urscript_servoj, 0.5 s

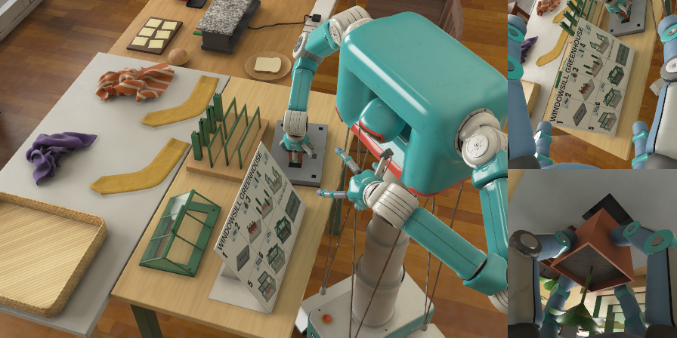R joints -7 49 -44 124 27 -102 90, 143 -352 93, -21 -28 -94, 79 -62 1, 42, tips 0 -27 123, 30 0 123, 0 29 123, -29 0 123. L joints 39 67 -20 129 -56 64 -118, 314 145 518, -11 -85 -51, -99 5 13, 126, tips 0 73 123, 73 0 123, 0 -73 123, -73 0 123. Torso joints 663. Base. Camera 920 878 1564, -30 -61 -73, -88 48 -3
servoj([-0.1263, 0.8572, -0.7738, 2.1596, 0.4677, -1.7796, 1.5705]) # right
rq_move(169) # right
set_thumb([0.000, -0.027, 0.123]) # right
set_index([0.030, 0.000, 0.123]) # right
set_middle([0.000, 0.029, 0.123]) # right
set_ring([-0.029, 0.000, 0.123]) # right
servoj([0.6811, 1.1689, -0.3561, 2.2541, -0.9818, 1.1188, -2.0635]) # left
rq_move(0) # left
set_thumb([0.000, 0.073, 0.123]) # left
set_index([0.073, 0.000, 0.123]) # left
set_middle([0.000, -0.073, 0.123]) # left
set_ring([-0.073, 0.000, 0.123]) # left
set_torso([0.663])
set_base([0.000, 0.000, 0.0000])

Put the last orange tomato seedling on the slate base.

servoj([-0.1262, 0.8502, -0.7752, 2.1419, 0.4637, -1.7679, 1.5677]) # right
rq_move(199) # right
set_thumb([0.000, -0.020, 0.121]) # right
set_index([0.022, -0.001, 0.120]) # right
set_middle([0.001, 0.021, 0.121]) # right
set_ring([-0.022, -0.001, 0.121]) # right
set_base([0.000, 0.000, -0.0004])
